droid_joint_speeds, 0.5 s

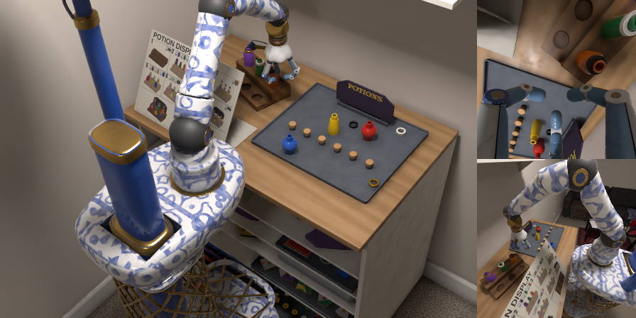R joints -19 36 -13 93 10 51 12, 558 89 136, 1 1 -100, 99 -16 1, 35, tips 0 -26 132, 22 13 132, -22 12 132. Torso joints 588. Base. Camera -717 -935 1409, 50 49 -71, 65 -76 -7

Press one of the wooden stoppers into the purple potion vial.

[0.38, -0.10, 0.10, 0.55, -0.02, -0.46, -0.69, 0.75, 0.000, 0.000, 0.000, 0.000, 0.000, 0.000, 0.000, 0.000, 0.000, 0.000, 0.000, 0.000, 0.000]
